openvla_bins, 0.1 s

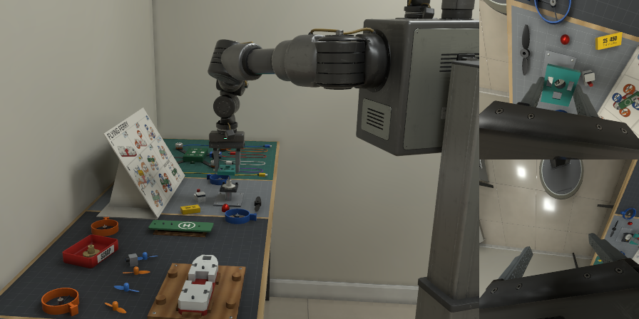R 488 -276 1475, 0 96 28, -96 7 -26, 110. L -40 29 1701, 0 96 28, -100 -2 9, 55. Camera 619, 0 -96 -28

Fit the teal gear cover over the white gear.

128 128 128 128 128 128 255 129 130 131 128 128 128 105
